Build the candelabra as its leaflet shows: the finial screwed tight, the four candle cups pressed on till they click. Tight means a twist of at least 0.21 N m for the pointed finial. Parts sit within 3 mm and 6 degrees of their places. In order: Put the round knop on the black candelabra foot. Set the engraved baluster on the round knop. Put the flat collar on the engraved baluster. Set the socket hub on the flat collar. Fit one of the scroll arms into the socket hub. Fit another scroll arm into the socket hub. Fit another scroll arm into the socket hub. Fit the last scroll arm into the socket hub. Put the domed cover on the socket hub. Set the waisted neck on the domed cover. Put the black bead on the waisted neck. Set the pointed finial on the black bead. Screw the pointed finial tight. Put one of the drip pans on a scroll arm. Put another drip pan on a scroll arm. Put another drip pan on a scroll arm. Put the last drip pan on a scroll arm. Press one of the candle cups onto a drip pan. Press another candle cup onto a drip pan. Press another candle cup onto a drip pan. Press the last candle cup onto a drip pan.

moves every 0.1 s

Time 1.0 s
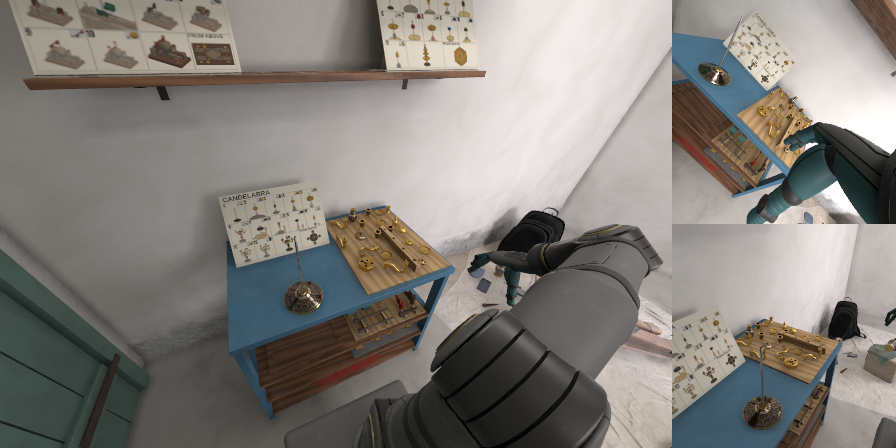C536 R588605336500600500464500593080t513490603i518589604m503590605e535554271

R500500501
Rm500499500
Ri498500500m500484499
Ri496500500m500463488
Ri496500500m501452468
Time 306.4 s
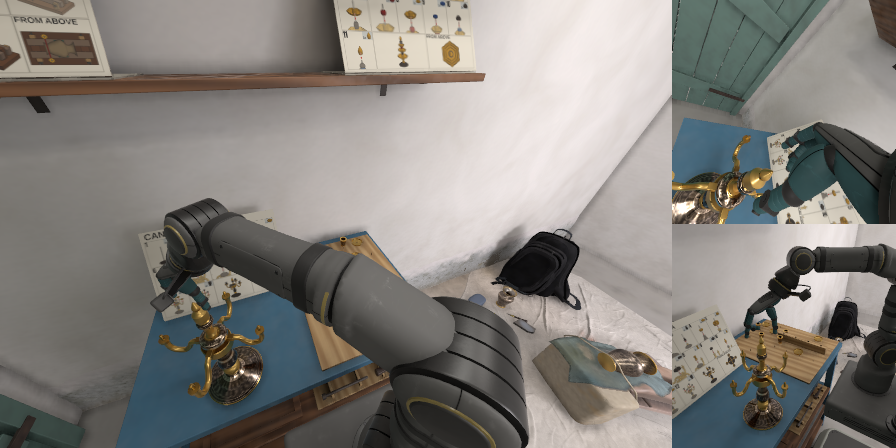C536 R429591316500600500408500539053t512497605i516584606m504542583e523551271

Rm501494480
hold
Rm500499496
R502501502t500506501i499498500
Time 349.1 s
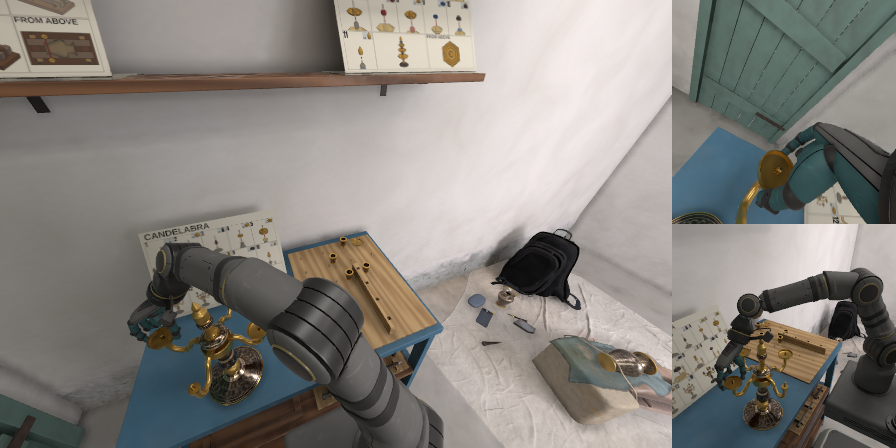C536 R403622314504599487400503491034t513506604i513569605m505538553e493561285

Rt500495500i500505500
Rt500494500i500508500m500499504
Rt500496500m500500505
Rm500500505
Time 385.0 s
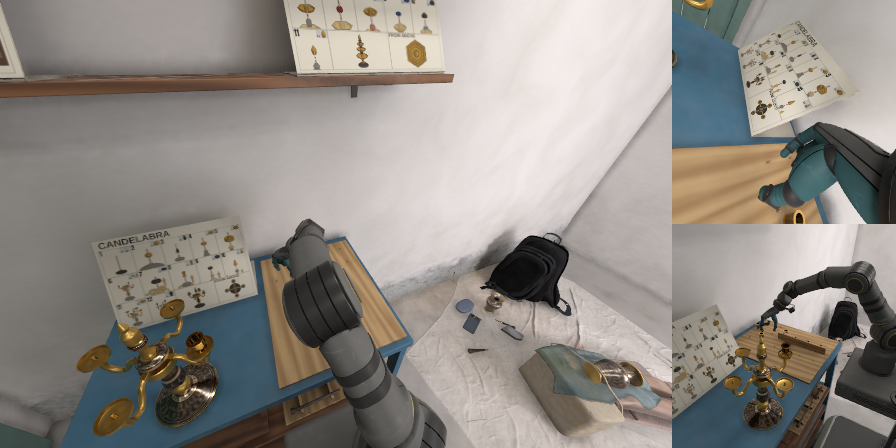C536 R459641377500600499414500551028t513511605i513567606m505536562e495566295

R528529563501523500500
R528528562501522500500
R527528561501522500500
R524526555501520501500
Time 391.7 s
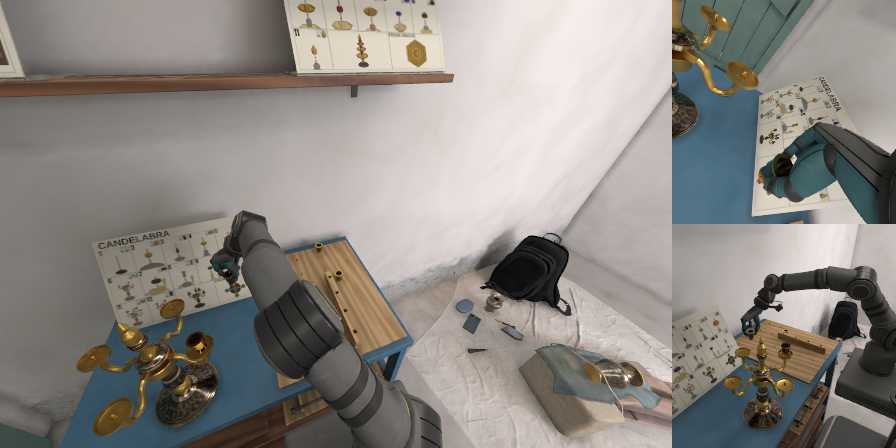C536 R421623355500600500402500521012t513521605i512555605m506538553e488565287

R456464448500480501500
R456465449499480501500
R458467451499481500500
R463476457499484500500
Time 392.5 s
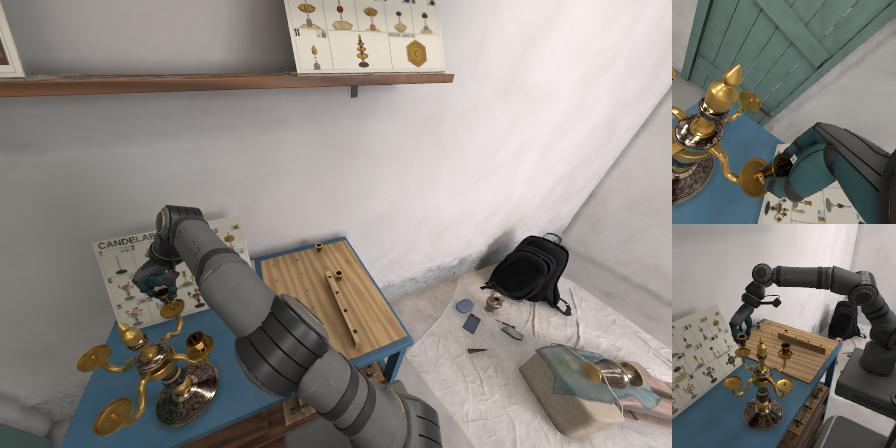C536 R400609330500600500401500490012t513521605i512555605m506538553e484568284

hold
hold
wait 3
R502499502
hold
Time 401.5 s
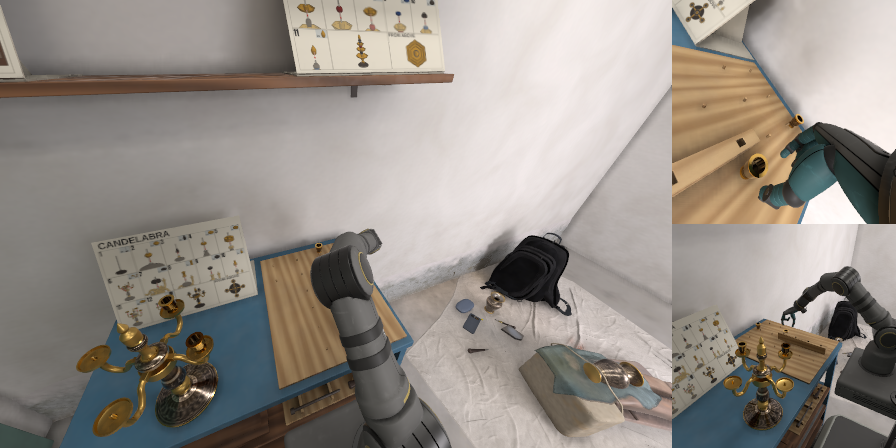C536 R506657396500600500442500581028t513511605i512567606m505536562e502573311

hold
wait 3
R499499500
R499500499
hold
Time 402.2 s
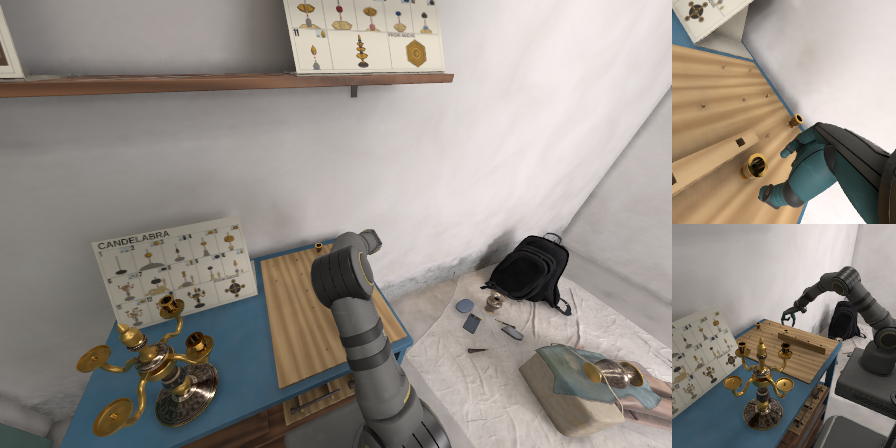C536 R506657396500600500442500581028t513511605i512567606m505536562e502573311

hold
hold
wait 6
R494509500
R489518499e492509504
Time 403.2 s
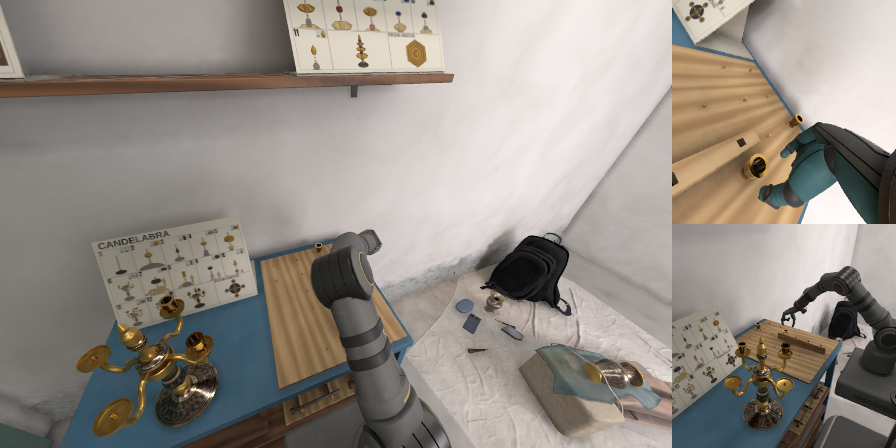C536 R506657396500600500442500581028t513511605i512567606m505536562e502573311

R488525499
R491526499
R495522500
R498517500
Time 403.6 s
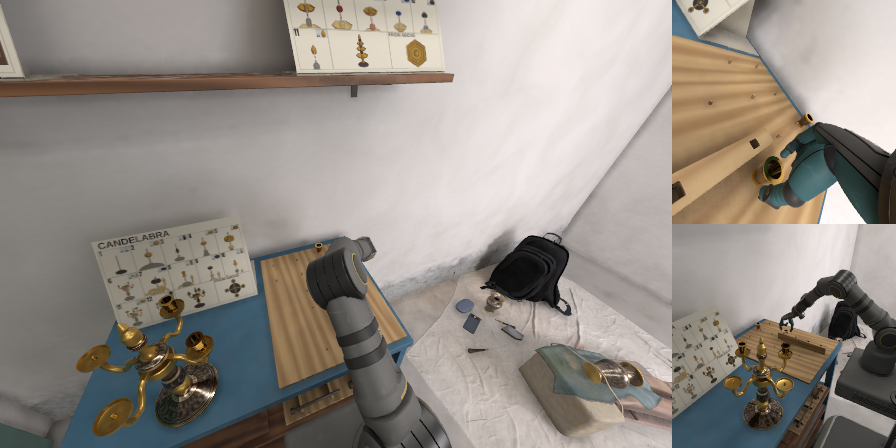C536 R502665395500600500442500581028t513511605i512567606m505536562e500576313

R499511500
hold
hold
hold
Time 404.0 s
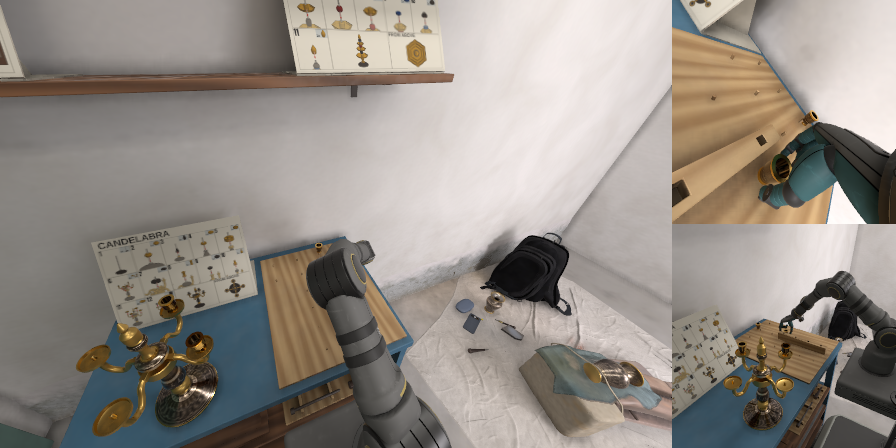C536 R502667395500600500442500581028t513511605i512567606m505536562e500577314

hold
Rt500505500i500494500
hold
Rt500505500i500494500
Rt500505500i500493500
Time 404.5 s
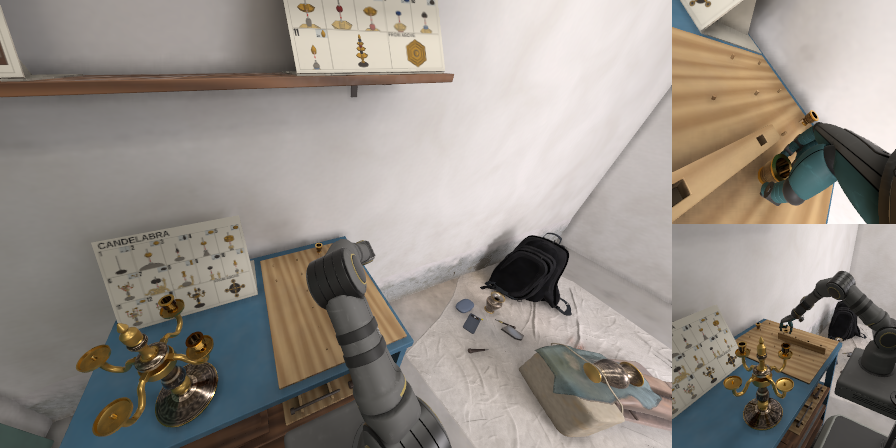C536 R502667395500600500442500581021t513515605i512562606m505536562e500577314

Rt500505500i500493500
Rt500505500i500493500
Rt500505500i501493500
Rt500505499i501493498
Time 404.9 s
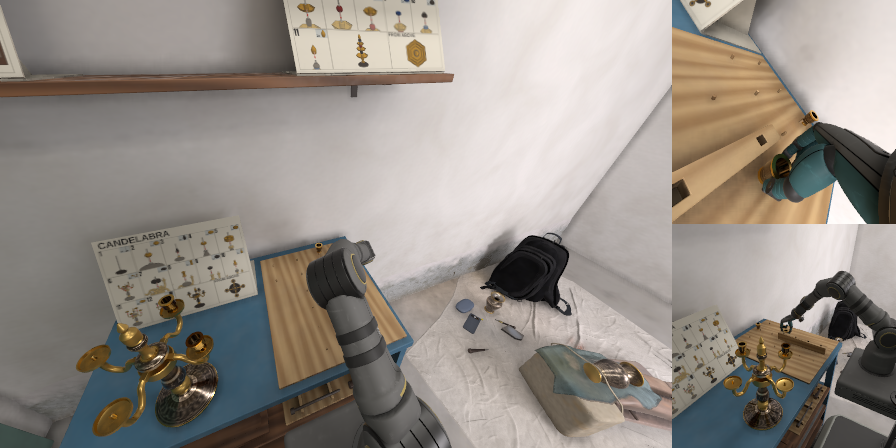C536 R502667395500600500442500581015t513519605i513557606m505536562e500577314

Rt501515496i503484495m500500499
Rt502524491i504475489m501500497
R498489497500499500500t502528490i504474489
R493469492500498500500t503528490i504473488m500500497
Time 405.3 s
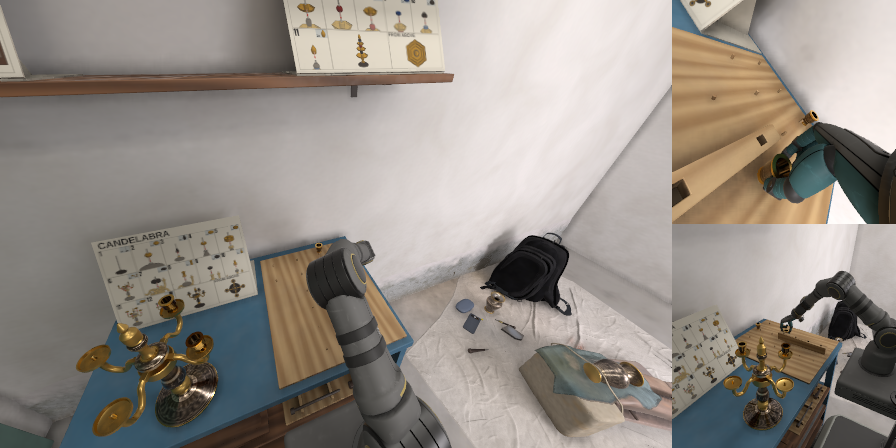C536 R502667395500600500442500581012t513521604i514554605m505536560e500577314

R485452482500495500500m500500497
R476444471500493500500
R469446462499491500500m500500497
R466448457499491500500e507465449
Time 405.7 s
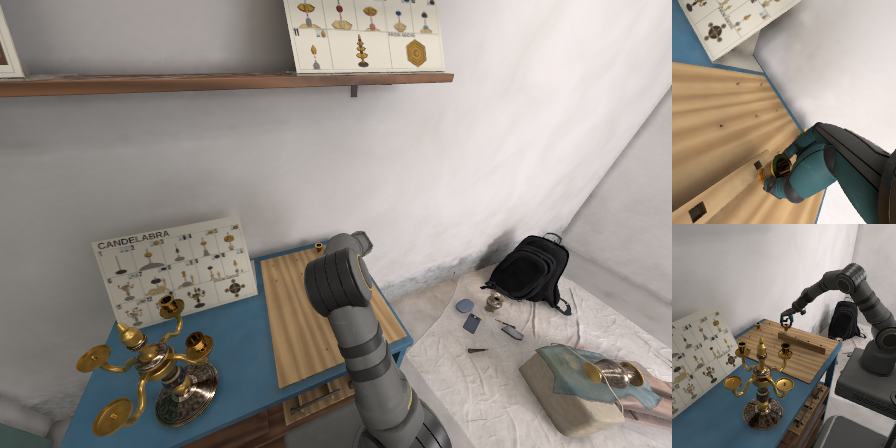C536 R496652388500600500437500578012t513520604i513554605m505536557e501567303

R464450456499490500500
R464450455499490500500m500500498
R463451455499490500500
R463450455499490500500
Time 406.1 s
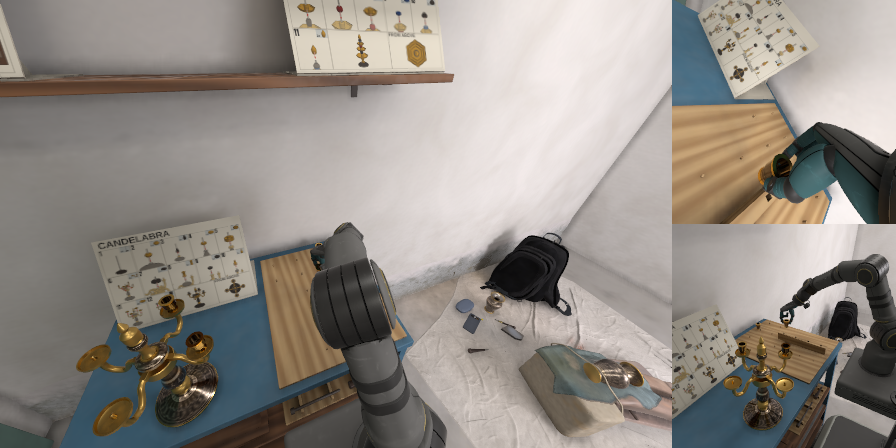C536 R485637375500600500429500571012t513520605i513554605m505536554e506558287

R463451455499490500500
R463451455499490500500m500501499
R463452455499489500500
R463452455500490500500
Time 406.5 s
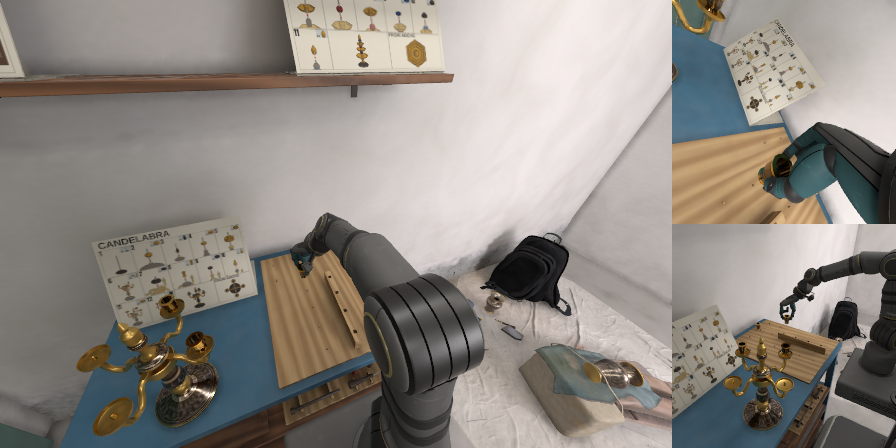C536 R473622361500600499422501563012t513520605i513554605m505537553e521552277

R462454454500490500500
R461456452500490500500
R459460450500490500500
R458465448500490500500
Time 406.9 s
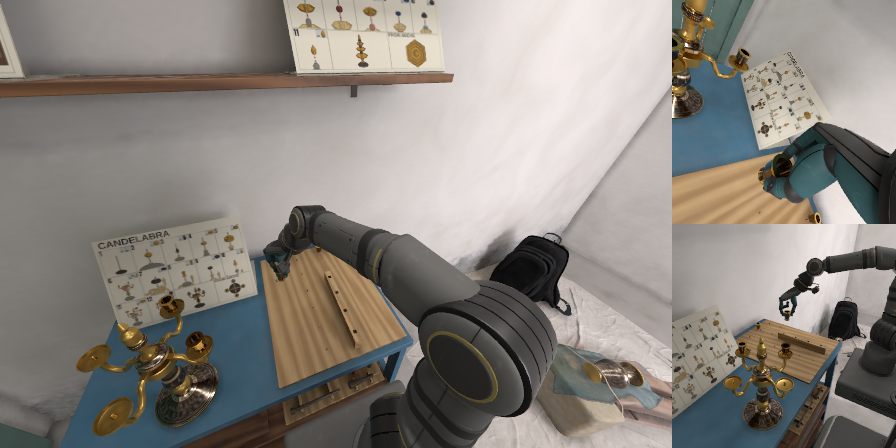C536 R461609346500600500416501554013t513520605i513554605m505537553e533552275

R456471446500490500500
R455477444500490500500
R454484443500490500500
R453490442499490501500
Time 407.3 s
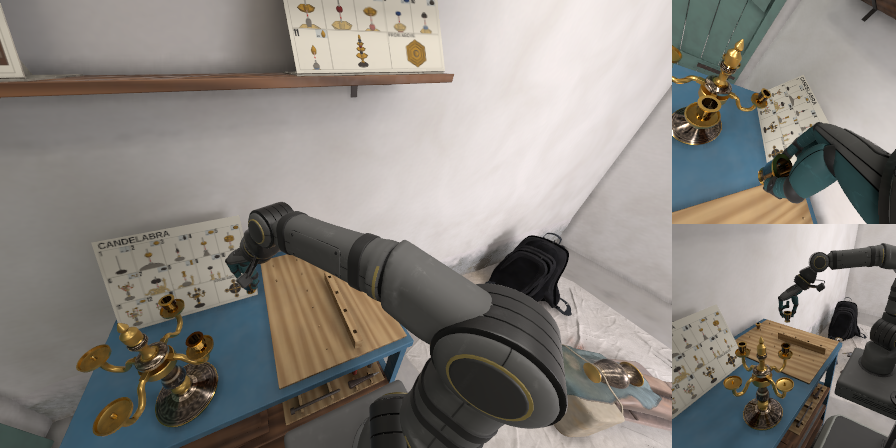C536 R448601330501600500411500545013t513520605i513554605m505537553e534552273

R453496442499490501500
R452501442499490501500
R452504442500490500500
R452507442500490500500
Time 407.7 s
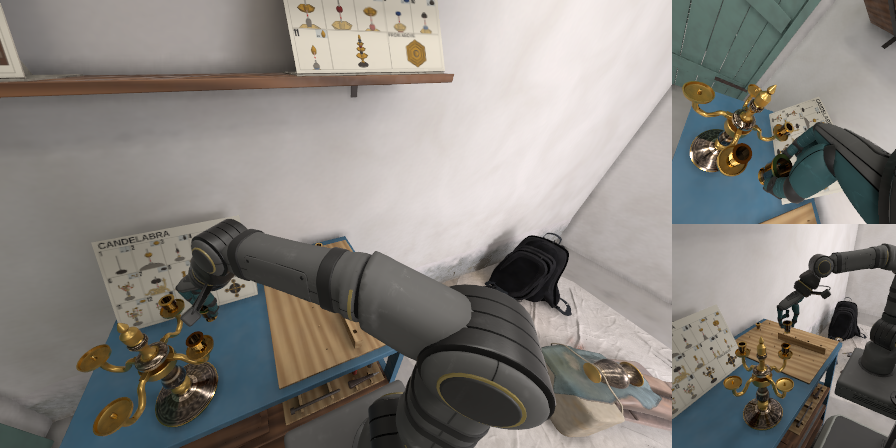C536 R433600312500600500407500536013t513520605i513554605m505537553e529552272

R453509442500490500500
R453510442499490501500
R454510443499490501500
R455510444499490501500
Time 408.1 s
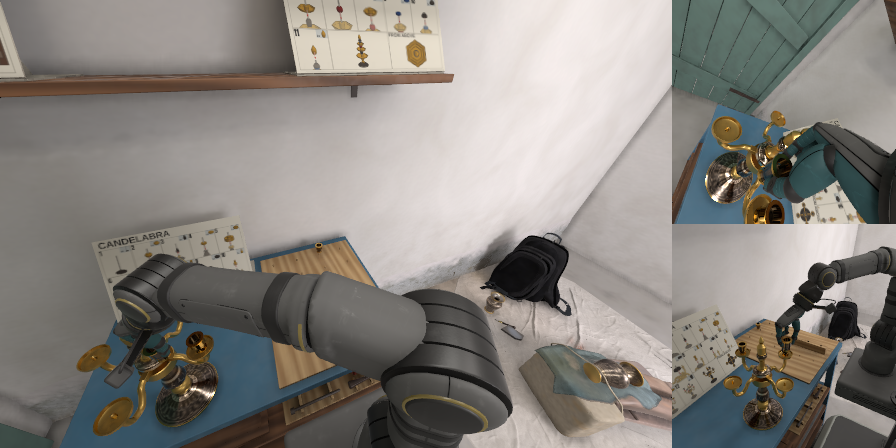C536 R418602295501600500403501525013t513520605i513554605m505537553e520551273

R459512449500491501500
R466516458500493501500
R476516470500495500500
hold
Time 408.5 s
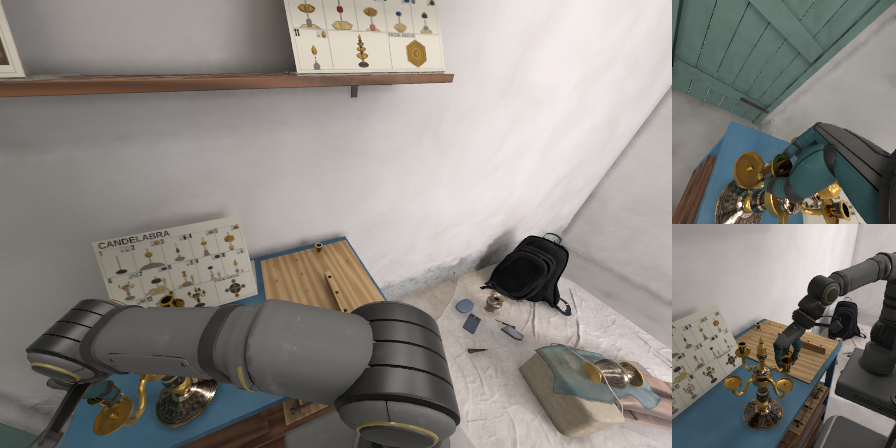C536 R407607281500600500401500517013t513520605i513554605m505537553e511552271

R495506493
R499501498499499501500
hold
hold
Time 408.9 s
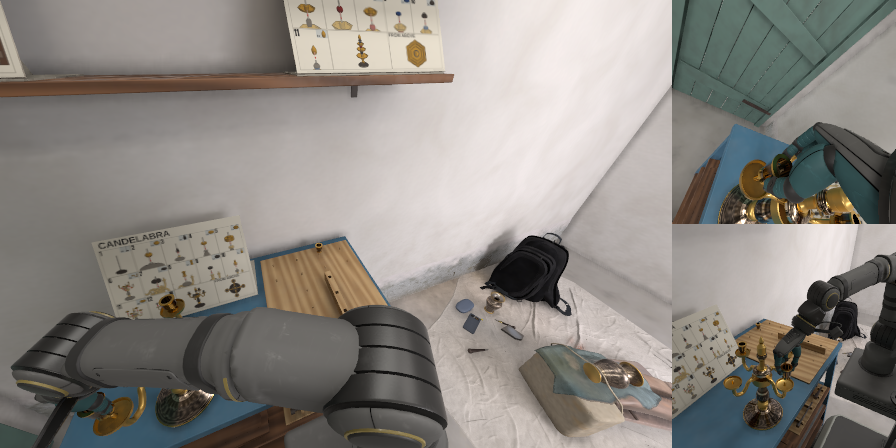C536 R405608279500600500401500515013t513520605i513554605m505537553e509553271

hold
hold
hold
R501499502
hold
hold
R501499502
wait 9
R501501501
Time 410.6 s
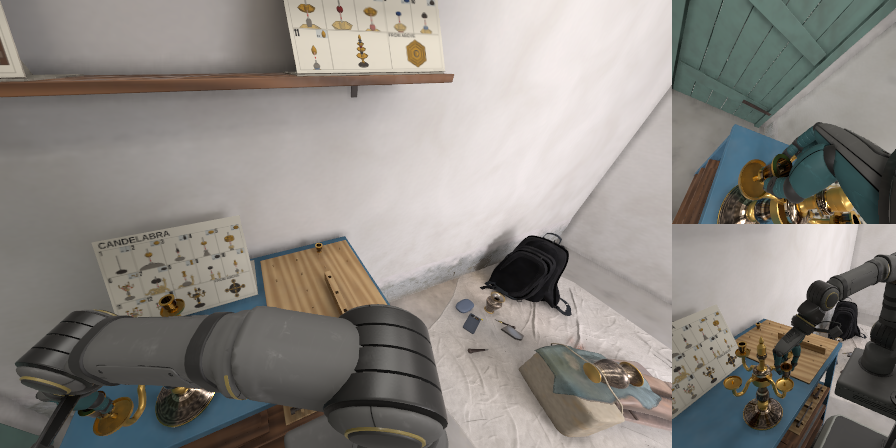C536 R405608279500600500401500515013t513520605i513554605m505537553e509553271

R501504501
R500506501
R500507501
R499507501
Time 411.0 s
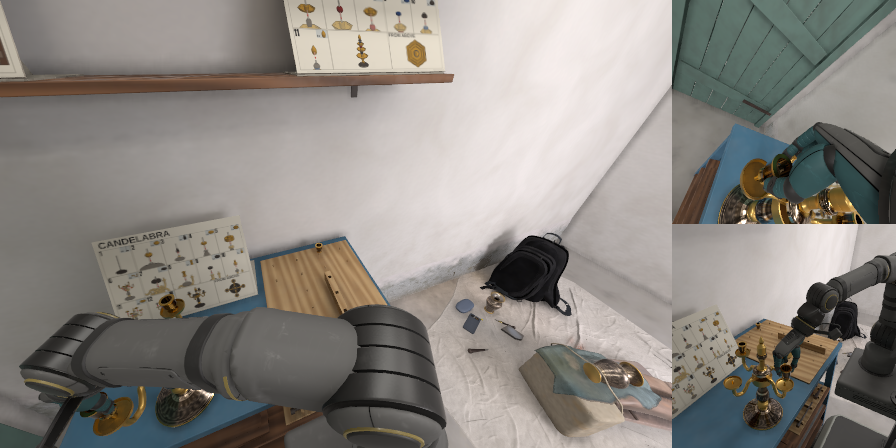C536 R405610279500600500401500515013t513520605i513554605m505537553e509553271

R500507501
R500507501
R501506501
R501505501
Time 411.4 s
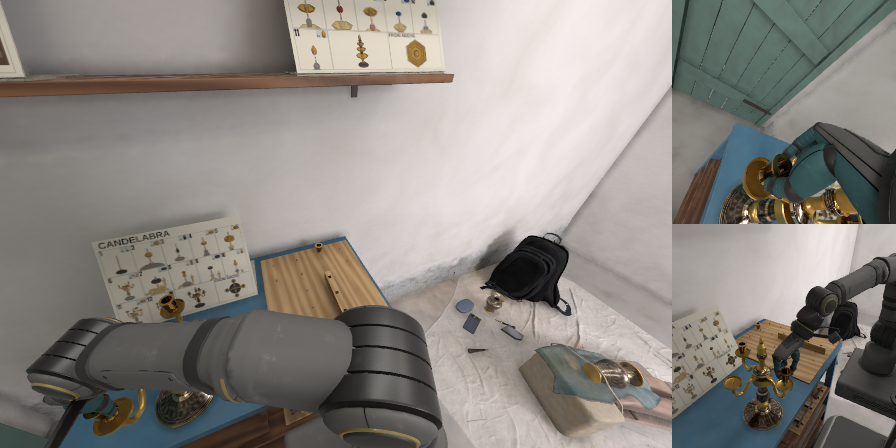C536 R405612279500600500401500515013t513520605i513554605m505537553e508553271

R501505501
R501505501
R501506501
R501505501
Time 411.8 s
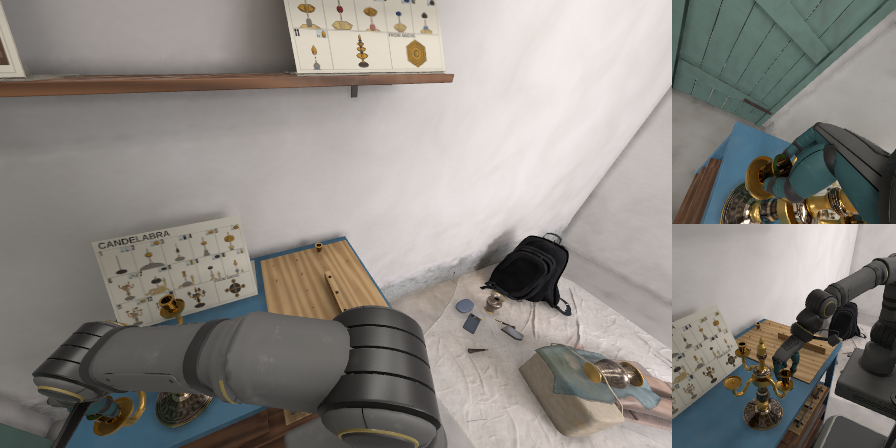C536 R405614279500600500401500515012t513520605i513554605m505537553e508553271

R501504501
R501503501
R501503501
R501504501
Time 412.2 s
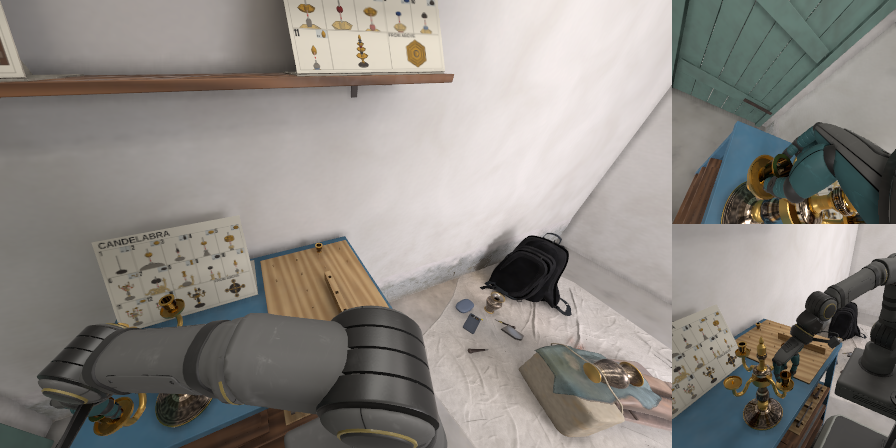C536 R405615279500600500401500515012t513520605i513554605m505537553e508553271

hold
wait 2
R500499501
hold
hold
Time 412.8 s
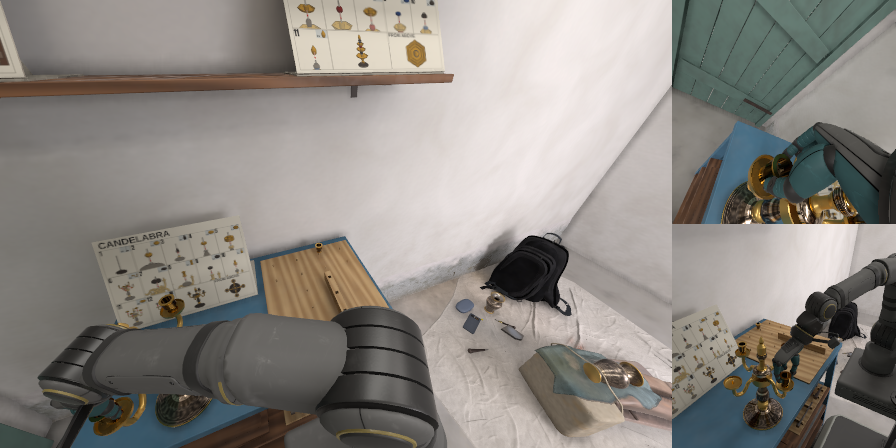C536 R404617278500600500401500516013t513520605i513554605m505537553e507554269

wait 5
Rt504527491i505476490m500501500
Rt502513497i502488497
Rt499500500i501500500m500499500
Rt500499500i500501500m500499500
Rt500499500i500501500
Rt500499500i500502500
Rt500497500i500503500
Rt500492499i500510499m500500504
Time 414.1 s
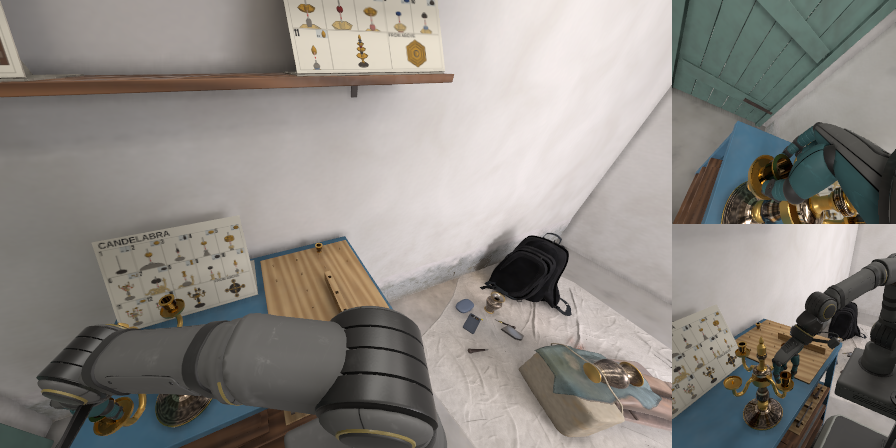C536 R405615279500600500401500515018t513516605i513558606m506537553e508553271

Rt500492500i500510500m500499506
Rt500495500m500500507
Rt500499500m500500505
Ri500501500m500500504
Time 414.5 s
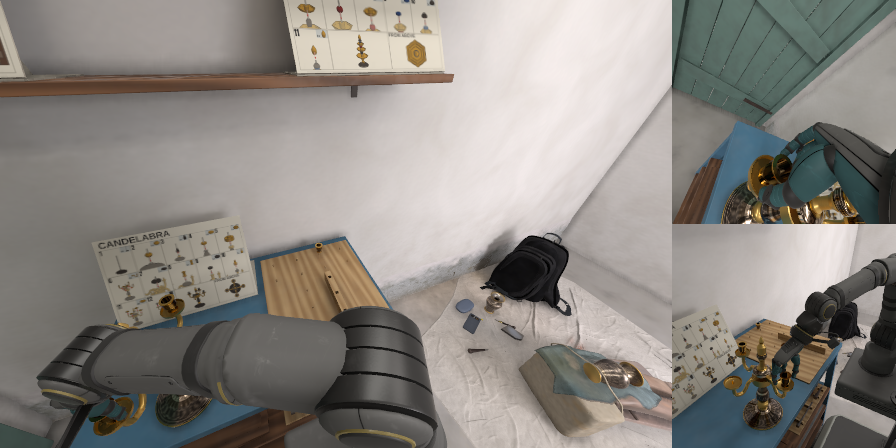C536 R405615279500600500401500515028t513510605i513567606m505536560e508553271

R501499501
R504488504500501500500
R508471510499504500500
R518464523498508501500
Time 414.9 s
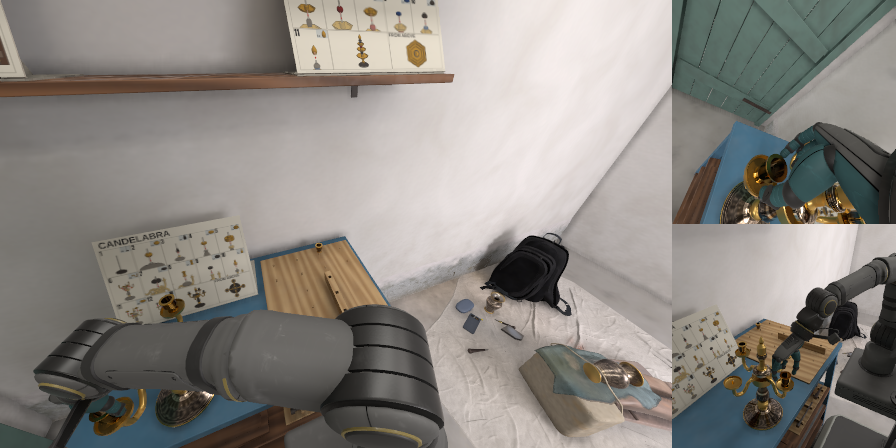C536 R406611280500600499401500517028t513511604i513567605m505536562e509553271

R529469539497514502500
R540481552497518502500
R545489559496520502500
R548492562496521502500
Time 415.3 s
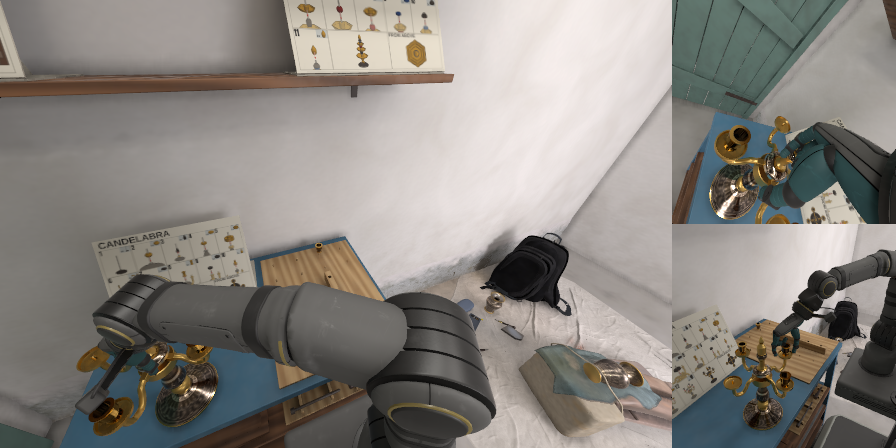C536 R417605295497600496406499534028t513511604i513567605m505536562e518551273

R548493563496522503500
R548494563496522503500
R548495563496522503500
R547497563496521503500
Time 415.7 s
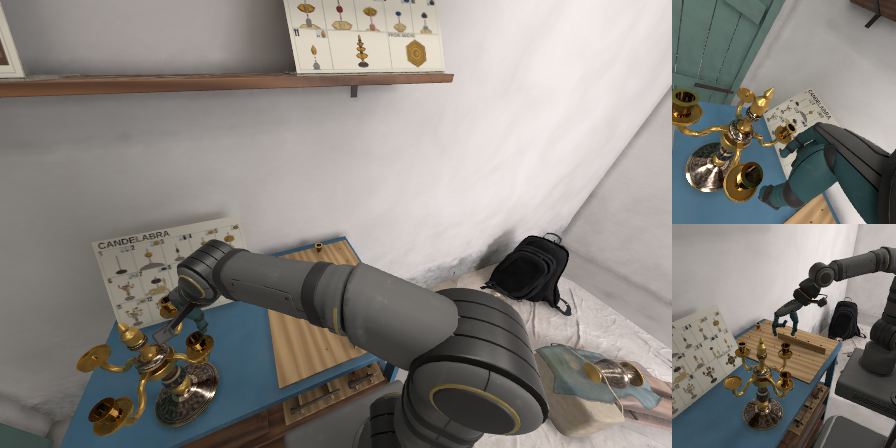C536 R431604313492599493417498556028t513511604i513567605m505536562e528552271

R546500564497522503500
R545503565497522504500
R543507566497522504500
R541511566497522504500
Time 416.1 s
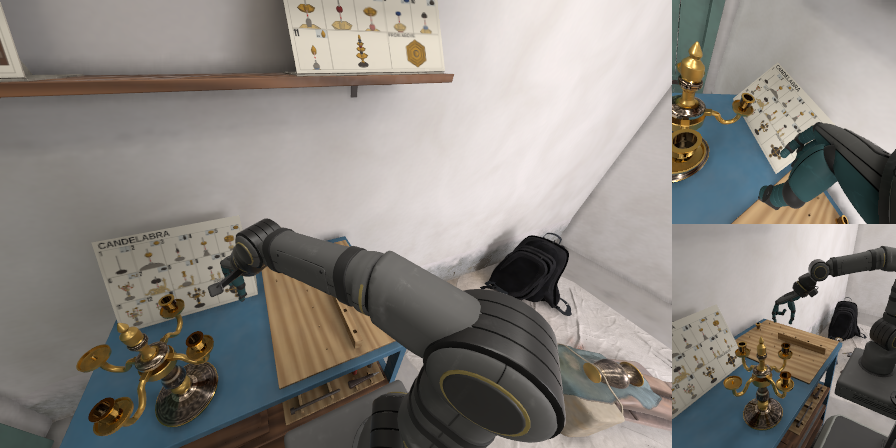C536 R444605332486599491432497573028t513511604i513567605m505536562e532552271

R539515566497521504500
R537519567497522504500
R535522567498522504500
R533526567498522504500
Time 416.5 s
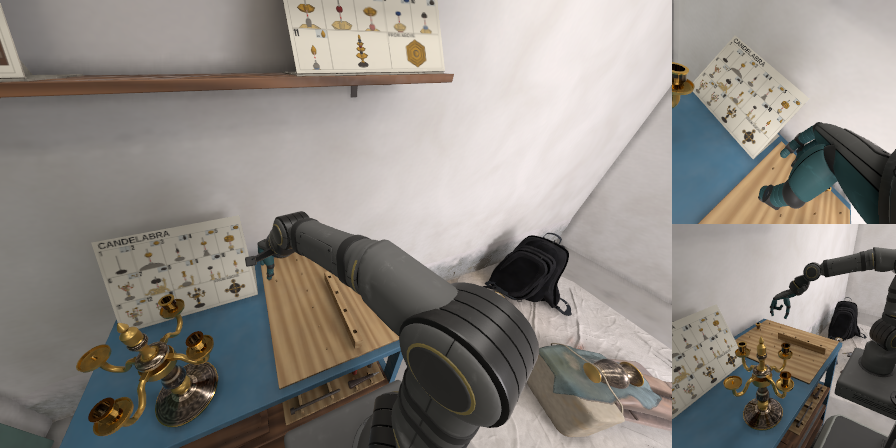C536 R455611352480598492450497587028t513511604i513567605m505536562e528552273

R531530566498522504500
R529533566499522504500
R527535565499522505500e452512527
R526537565499522505500
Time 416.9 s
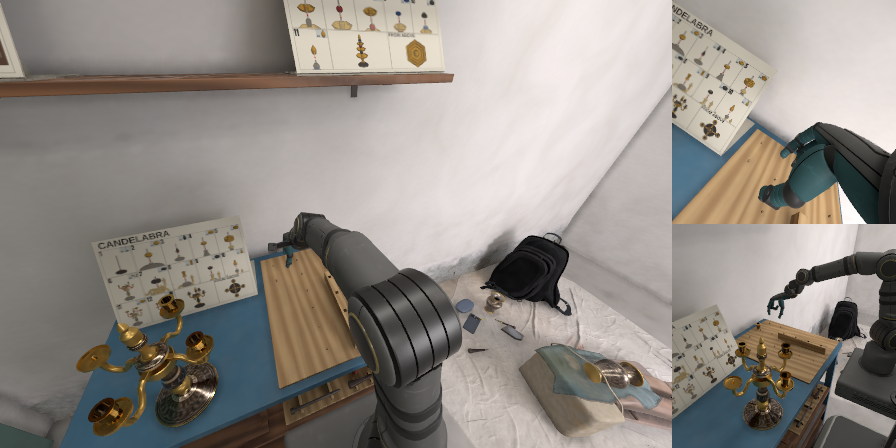C536 R463621372474596495472498596028t513511604i513567605m505536562e515553280

R525537565499522505500
R525537564500522505500
R524538564500522505500
R524538564500522505500
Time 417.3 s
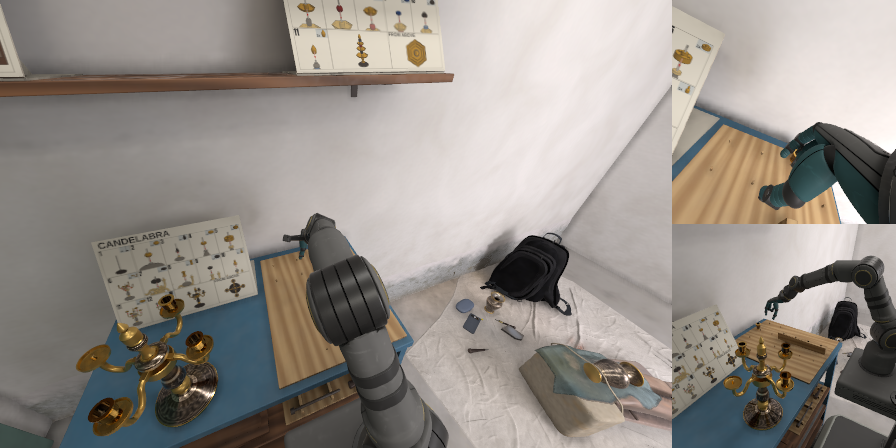C536 R471632392469595500494498600028t513511604i513567605m505536562e503560291

R524539564500522505500
R524539563500522506500
R524539563500522506500
R523538562501521506500
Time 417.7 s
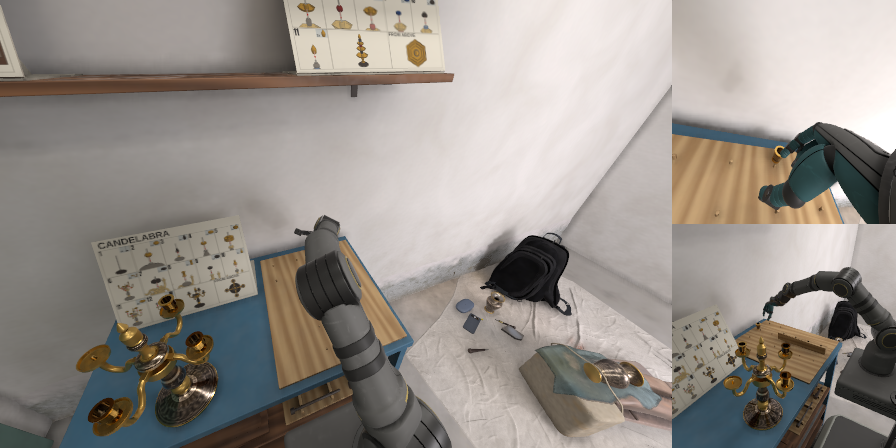C536 R478643411464593507518499598028t513511604i513567605m505536562e497572306

R522537561501521506500
R520534556501519505500
R517529549501517505500
R512522536501513504500
